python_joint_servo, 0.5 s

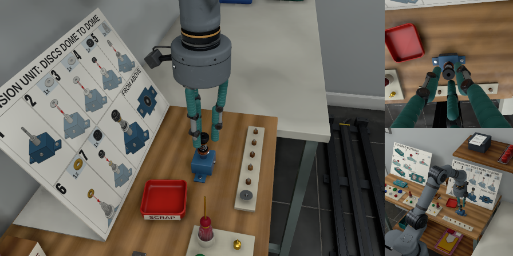R joints -10 20 39 95 -14 54 116, 609 -48 93, 0 0 -100, 63 -77 0, 32. Torso joints 796. Camera 494 448 529, 21 -74 -63, -97 -23 -4
arm.servo_j([-0.167, 0.356, 0.682, 1.652, -0.245, 0.940, 2.016])
arm.gripper.move(0.032)
torso.move(0.796)

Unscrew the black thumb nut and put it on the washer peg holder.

arm.servo_j([-0.199, 0.396, 0.686, 1.648, -0.248, 0.937, 2.508])
arm.gripper.move(0.018)
torso.move(0.797)
